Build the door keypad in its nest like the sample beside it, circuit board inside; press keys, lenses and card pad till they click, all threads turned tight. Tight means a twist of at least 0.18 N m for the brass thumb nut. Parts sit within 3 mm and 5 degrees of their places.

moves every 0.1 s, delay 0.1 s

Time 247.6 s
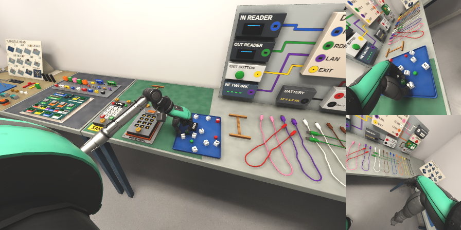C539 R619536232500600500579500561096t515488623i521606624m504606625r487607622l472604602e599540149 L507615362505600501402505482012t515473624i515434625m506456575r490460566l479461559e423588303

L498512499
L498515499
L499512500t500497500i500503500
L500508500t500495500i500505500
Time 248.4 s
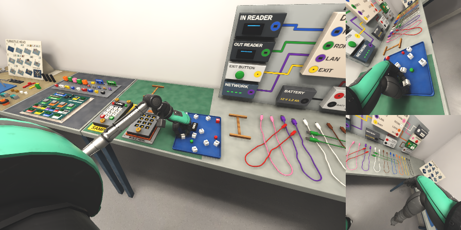C539 R619536232500600500579500561096t515488623i521606624m504606625r487607622l472604602e599540149 L506622362505600501402505483006t515468624i516439626m506456575r490460566l479461559e423589301

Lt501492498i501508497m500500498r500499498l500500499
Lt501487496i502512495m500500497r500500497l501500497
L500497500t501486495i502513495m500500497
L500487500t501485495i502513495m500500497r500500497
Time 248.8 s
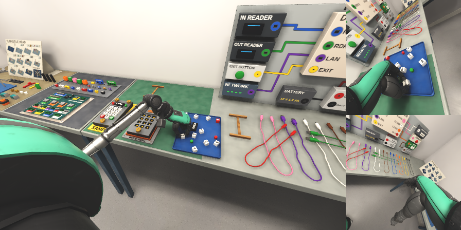C539 R619536232500600500579500561096t515488623i521606624m504606625r487607622l472604602e599540149 L506621362505600501402505482004t515468624i516441625m506456573r490460564l479461557e423589301

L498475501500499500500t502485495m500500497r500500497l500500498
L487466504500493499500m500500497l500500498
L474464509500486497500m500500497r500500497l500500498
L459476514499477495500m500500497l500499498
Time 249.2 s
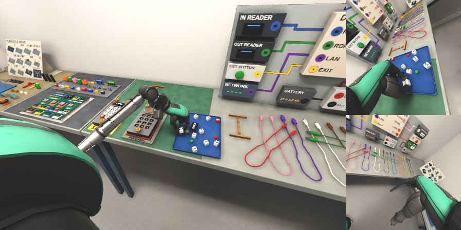C539 R619536232500600500579500561096t515488623i521606624m504606625r487607622l472604602e599540149 L503610363506600502403506476004t515467624i516441625m506456569r491460561l479461555e420587302

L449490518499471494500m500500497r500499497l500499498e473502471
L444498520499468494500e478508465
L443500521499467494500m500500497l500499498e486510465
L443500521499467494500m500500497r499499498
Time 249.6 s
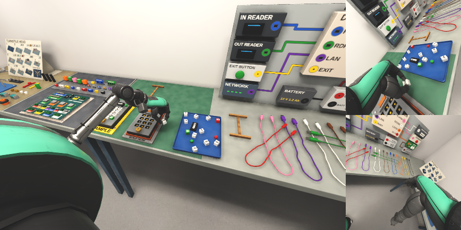C539 R619536232500600500579500561096t515488623i521606624m504606625r487607622l472604602e599540150 L482605371514599505423514438004t515467624i516441625m506456566r491459558l479460553e410587292

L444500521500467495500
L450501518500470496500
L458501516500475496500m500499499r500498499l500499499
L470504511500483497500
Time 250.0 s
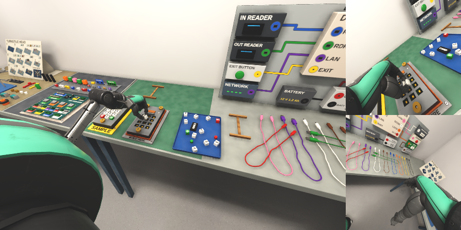C539 R619536232500600500579500561096t515488623i521606624m504606625r487607622l472604602e599540150 L460605379519598512459519411004t515467624i516441625m506456563r490458556l478459551e408591280

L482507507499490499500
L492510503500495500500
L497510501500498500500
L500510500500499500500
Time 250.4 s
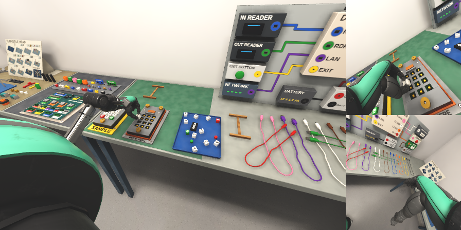C539 R619536232500600500579500561096t515488623i521606624m504606625r487607622l472604602e599540149 L453609381519597514471519406004t515467624i516441625m506455563r490457556l478458551e409593277

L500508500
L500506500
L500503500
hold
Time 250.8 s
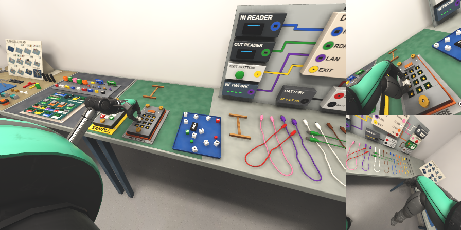C539 R619536232500600500579500561096t515488623i521606624m504606625r487607622l472604602e599540149 L452611381519597514472519406004t515467624i516441625m506455563r490457556l478458551e410594276

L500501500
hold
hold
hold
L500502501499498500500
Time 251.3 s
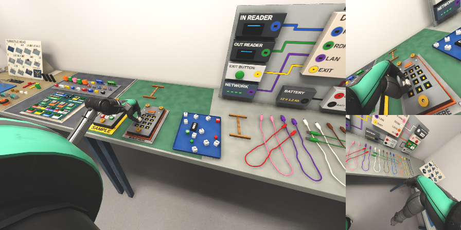C539 R619536232500600500579500561096t515488623i521606624m504606625r487607622l472604602e599540149 L452612381519597514472519406004t515467624i516441625m506455563r490457556l478458551e410594276

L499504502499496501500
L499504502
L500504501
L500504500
